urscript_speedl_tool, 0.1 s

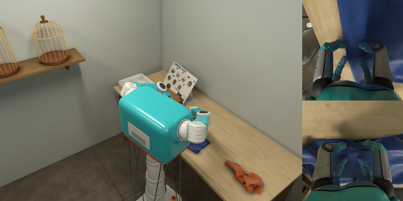R 304 1338 1395, 0 100 0, -21 0 -98, 42, tips 0 -28 123, 28 0 123, 0 28 123, -28 0 123. L 196 1340 1290, 0 100 0, 21 0 98, 41, tips 0 27 123, 28 0 123, 0 -27 123, -27 0 123. Base. Camera 1353, -1 59 81, 100 2 0

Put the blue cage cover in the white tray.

speedl(in_tool([-0.002, 0.003, 0.009, 0.00, 0.00, 0.00]), a=5) # right
rq_move(192) # right
set_thumb([0.000, 0.009, 0.000]) # right
set_index([0.000, 0.000, 0.000]) # right
set_middle([0.000, 0.000, 0.000]) # right
set_ring([0.000, 0.000, 0.000]) # right
speedl(in_tool([-0.008, 0.007, -0.003, 0.00, 0.00, 0.00]), a=5) # left
rq_move(191) # left
set_thumb([0.000, -0.017, -0.003]) # left
set_index([-0.011, 0.000, -0.003]) # left
set_middle([0.000, 0.011, -0.004]) # left
set_ring([0.017, 0.000, -0.003]) # left
set_base([0.000, 0.000, 0.00])
